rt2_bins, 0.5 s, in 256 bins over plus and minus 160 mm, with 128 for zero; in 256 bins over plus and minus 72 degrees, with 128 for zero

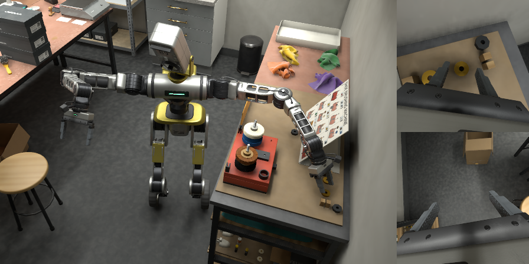R 441 -399 222, 55 -15 -82, -26 -97 0, 110. L 490 690 54, 41 40 -82, 69 -72 0, 58. Base. Camera 1469 120 1232, -74 0 -67, -3 100 3

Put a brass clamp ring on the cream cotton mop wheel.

0 128 128 128 128 128 128 0 133 133 108 128 128 128 122 128 128 128
